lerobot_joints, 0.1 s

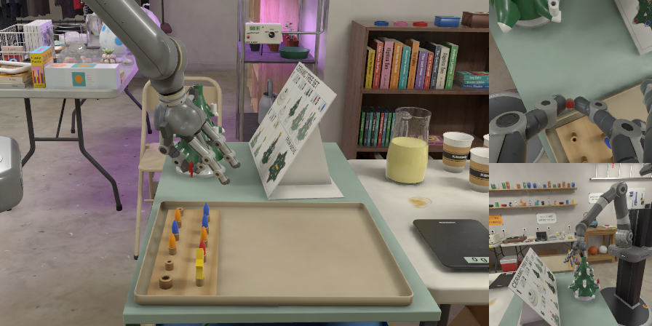R joints -10 13 -24 127 26 39 -6, 532 -29 101, 27 19 -94, 69 -72 5, 8, tips 0 -17 176, 30 100 175, 0 14 178, -30 100 174. Torso joints 674. Base. Camera 193 -1164 555, 36 86 -36, 93 -38 2
{"j1.pos": -10.4, "j2.pos": 12.7, "j3.pos": -23.8, "j4.pos": 126.8, "j5.pos": 26.2, "j6.pos": 39.2, "j7.pos": -5.9, "grip.pos": 5, "thumb_x.pos": 0.0, "thumb_y.pos": -17.3, "thumb_z.pos": 175.8, "index_x.pos": 30.3, "index_y.pos": 99.7, "index_z.pos": 174.7, "middle_x.pos": 0.0, "middle_y.pos": 13.8, "middle_z.pos": 178.1, "ring_x.pos": -30.3, "ring_y.pos": 99.6, "ring_z.pos": 174.1, "t1.pos": 673.7, "forward.pos": 0.0, "left.pos": 0.0, "turn_left.pos": 0.0}

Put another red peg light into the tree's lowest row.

{"j1.pos": -9.7, "j2.pos": 14.9, "j3.pos": -21.2, "j4.pos": 122.4, "j5.pos": 24.5, "j6.pos": 44.4, "j7.pos": -13.0, "grip.pos": 0, "thumb_x.pos": 0.0, "thumb_y.pos": -9.6, "thumb_z.pos": 172.9, "index_x.pos": 30.3, "index_y.pos": 99.2, "index_z.pos": 174.9, "middle_x.pos": 0.0, "middle_y.pos": 1.9, "middle_z.pos": 173.0, "ring_x.pos": -30.3, "ring_y.pos": 95.9, "ring_z.pos": 175.6, "t1.pos": 673.7, "forward.pos": -0.1, "left.pos": 0.0, "turn_left.pos": 0.0}
